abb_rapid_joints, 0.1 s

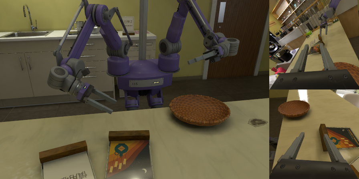R joints 28 43 123 62 99 81, 534 -256 142, 20 84 -50, 96 -27 -7, 64. L joints 22 16 129 85 90 55, 455 118 289, 35 -93 -14, -85 -25 -46, 36. Torso joints 288. Camera 1284 -275 535, -91 14 -40, 16 99 -1
T_ROB_R: MoveAbsJ [27.9,42.7,122.7,61.8,99.0,81.4], vmax, fine, tool0;
T_ROB_R: g_MoveTo 64.0;
T_ROB_L: MoveAbsJ [21.6,16.3,129.4,84.6,90.2,55.1], vmax, fine, tool0;
T_ROB_L: g_MoveTo 36.0;
Set_torso [288.0];

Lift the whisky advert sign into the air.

T_ROB_R: MoveAbsJ [23.3,49.6,115.9,55.6,98.6,81.4], vmax, fine, tool0;
T_ROB_L: MoveAbsJ [21.9,18.4,130.6,83.5,90.9,48.6], vmax, fine, tool0;
